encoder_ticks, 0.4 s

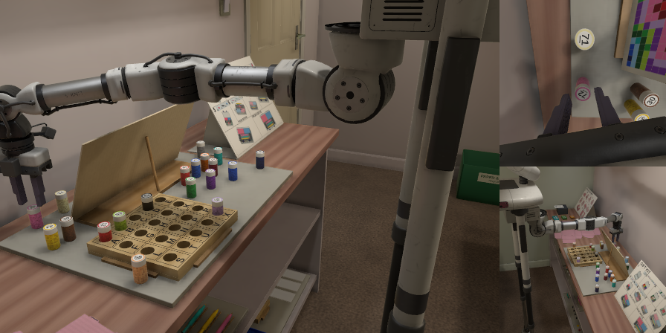R joints 10 90 -100 40 -83 83 -69, 930 111 84, 0 -2 -100, -99 -14 0, 36. Torso joints 674. Base. Camera 188 767 525, 29 -87 -39, -95 -31 -1
2165,3068,907,2502,1102,2998,1265,36,674,0,0,2048

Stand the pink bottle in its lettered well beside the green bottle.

2158,3046,900,2487,1096,2979,1258,20,674,0,0,2048
